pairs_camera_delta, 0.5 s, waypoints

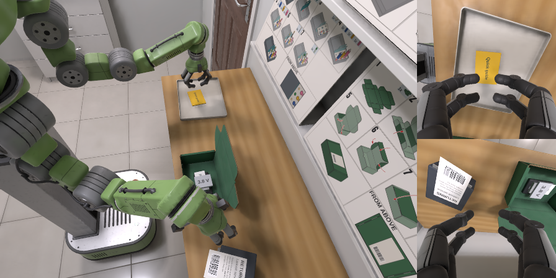R 37 224 667, 34 43 84, -37 -76 54, 44, tips 18 -30 147, 18 30 147, -18 30 147, -18 -31 147. L -56 -255 1132, -4 59 80, 93 -26 25, 23, tips 18 20 131, 18 -19 131, -18 -19 131, -18 19 131. Base. Camera 862, 4 -59 -81

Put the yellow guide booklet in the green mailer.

R: position x=+0 y=+0 z=+0 rotation rx=+0.2 ry=+0.0 rz=+0.3 grip=-1 index index_x=+0 index_y=+0 index_z=+0 middle middle_x=+0 middle_y=+0 middle_z=+0 ring ring_x=+0 ring_y=+0 ring_z=+0 | L: position x=-1 y=+9 z=+16 rotation rx=+0.0 ry=+2.1 rz=+2.5 grip=+34 thumb thumb_x=+0 thumb_y=+16 thumb_z=+5 index index_x=+0 index_y=-18 index_z=+6 middle middle_x=+0 middle_y=-17 middle_z=+6 ring ring_x=+0 ring_y=+17 ring_z=+6 | base forward=+0 left=+0 turn_left=+0.0
